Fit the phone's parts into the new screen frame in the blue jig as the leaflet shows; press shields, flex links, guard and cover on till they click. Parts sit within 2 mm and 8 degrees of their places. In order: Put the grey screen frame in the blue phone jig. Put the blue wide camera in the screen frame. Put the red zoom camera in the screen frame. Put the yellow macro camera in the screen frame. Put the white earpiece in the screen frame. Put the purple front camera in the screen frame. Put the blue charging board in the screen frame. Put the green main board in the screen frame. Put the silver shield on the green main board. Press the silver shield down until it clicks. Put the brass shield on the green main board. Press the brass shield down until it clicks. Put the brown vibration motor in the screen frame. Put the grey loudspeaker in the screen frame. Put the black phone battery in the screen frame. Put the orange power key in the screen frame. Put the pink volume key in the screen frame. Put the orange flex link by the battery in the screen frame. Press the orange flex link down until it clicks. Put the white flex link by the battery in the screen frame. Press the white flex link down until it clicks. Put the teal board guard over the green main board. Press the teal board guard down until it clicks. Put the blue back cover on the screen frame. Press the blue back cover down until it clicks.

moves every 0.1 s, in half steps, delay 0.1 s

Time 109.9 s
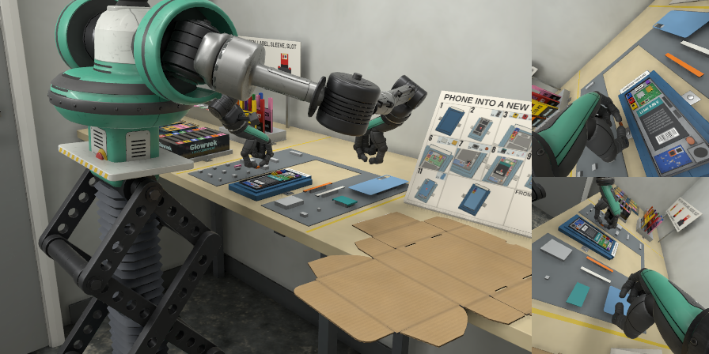C518 R563604589499600500451500587002t518535606i519560608m506543574r490540566l479539560e534548499 L493619628499600501426500433002t517466607i519442608m506456564r490459558l478459553e410557666

R500498500 L542506412e577530451
L532510432e557524457
L519510457e534514472
L507506480
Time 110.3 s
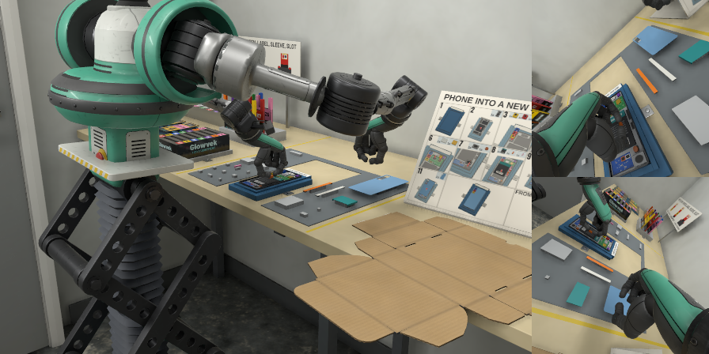C518 R563604589499600500451500587002t518535606i519560608m506543574r490540566l479539560e534548499 L502620611499600502426500433002t517466607i519442608m506456564r490458558l478458552e426563656

L502500496
hold
hold
hold
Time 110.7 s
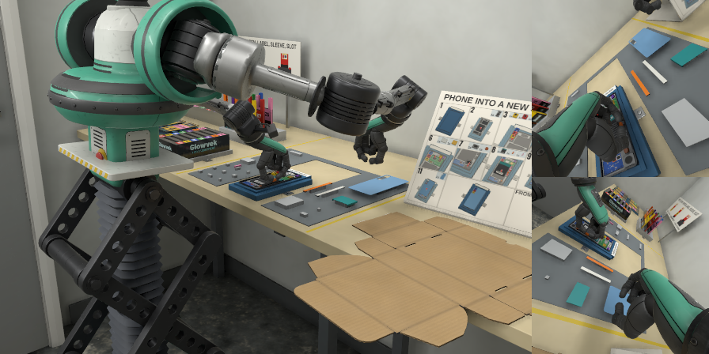C518 R563604589499600500451500587002t518535606i519560608m506543574r490540566l479539560e534548499 L503621608499600501426500433002t517466607i519442608m506456564r490458558l478458552e428564654

L498506500
L498512500i500503499
L498512500t500499500i500501500
Lt500501500i500499500
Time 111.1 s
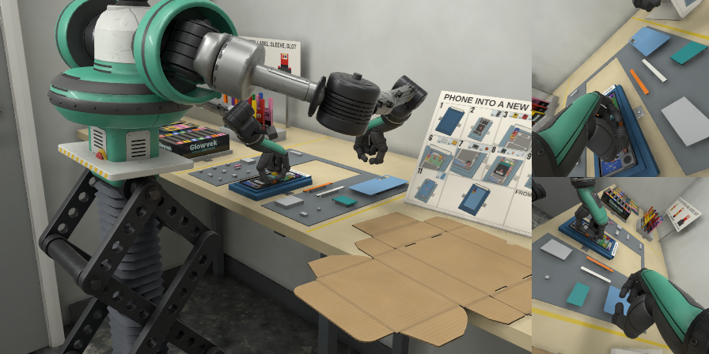C518 R563604589499600500451499587002t518535606i519560608m506543574r490540566l479539560e534548499 L503623608499600501426500433002t517466607i518442608m506456564r490458558l478458552e428565654

L500502500t500502500
Lt500503500i500497500
Lt500501500i499496500m500501504r500501503l501502502
Lm500500506r500503503l500501503
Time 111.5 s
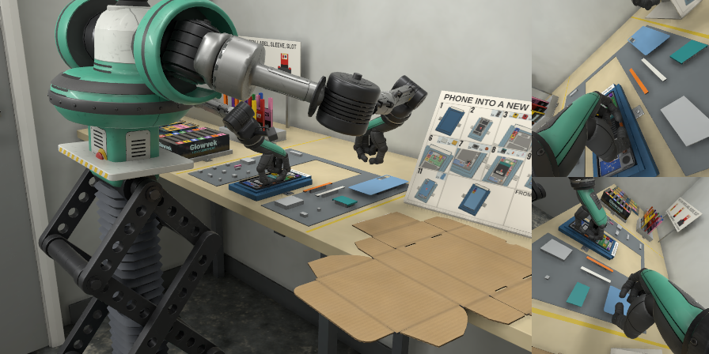C518 R563604589499600500451499587002t518535606i519560608m506543574r490540566l479539560e534548499 L503623608499600501426500433006t517468607i518440608m506456565r490459558l478459552e428565654

L498496502m500500506r500501506l501503504
L496484506500504498500m500500506l500501505
L493472512500510498500t500497500i500503500m500500505r500499505l501501505
L489470523500522498500t500498499i500502499m500500503
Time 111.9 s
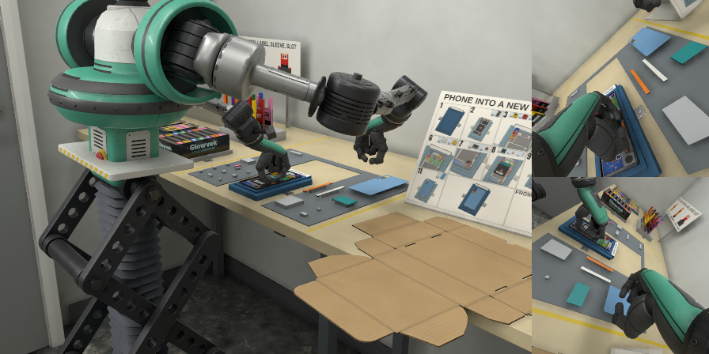C518 R563604589499600500451499587002t518535606i519560608m506543574r490540566l479539560e534548499 L502620609500600502424501435005t517467607i518438608m506456573r490460564l478461558e426563656

L484478535498532498500t501496498i501504498m500500498r500500499l500499499
L479484541498538498500t500499500i500501500m500500501r500500501l500499500
L477490543500538498500t501500500i500502500m499500500r500500499e435458544
L477492543500538496500t500499499i500503499m500500498r500499498l501500498
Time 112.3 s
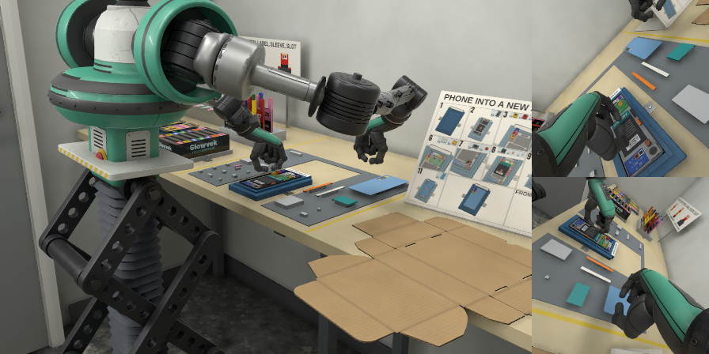C518 R563604589499600500451499587002t518535606i519560608m506543574r490540566l479539560e534548499 L499617616501600501412501453001t518465606i518441607m506457573r490460565l478461559e418559662

L477494543500538496500t500502500i500501500m500500501r500500501l500500501
L477496543498538498500t500499500i500502500m500500501r500500501l500501500
L477496545500538498500t500500501i500500501m500500502l500500502
L477498545500538498500t500499500i500501500
